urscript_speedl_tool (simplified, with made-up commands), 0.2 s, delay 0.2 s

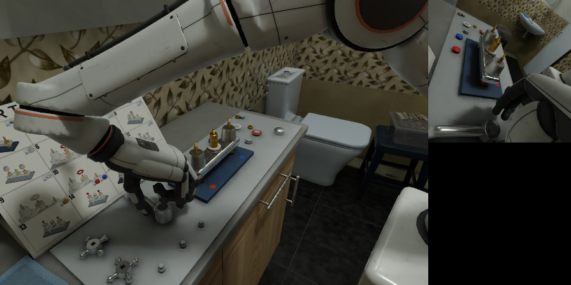R -121 395 403, -1 100 0, 90 1 44, 49, tips 22 32 177, 34 101 178, 9 102 178, -14 57 94, -30 55 85. Base. Camera 453, -1 52 86, 100 2 0

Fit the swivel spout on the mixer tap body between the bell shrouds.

speedl(in_tool([0.001, 0.001, 0.030, 0.00, 0.00, 0.00]), a=5)
rq_move(188)
set_thumb([0.000, 0.011, 0.000])
set_index([0.000, -0.020, 0.000])
set_middle([0.000, -0.012, 0.000])
set_ring([0.000, 0.000, 0.000])
set_little([0.000, 0.000, 0.000])
set_base([0.000, 0.000, 0.00])
